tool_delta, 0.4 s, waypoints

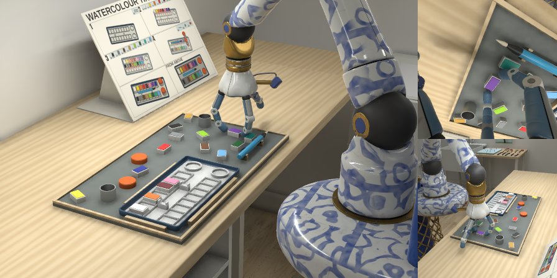R 71 688 1546, 1 100 0, -54 1 -84, 101, tips 0 -112 126, 28 16 146, -27 16 147. Base. Camera 716, 0 42 91, 100 0 0

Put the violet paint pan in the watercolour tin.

R500500500500500499490t500500500i493496500m506496500 B501500500
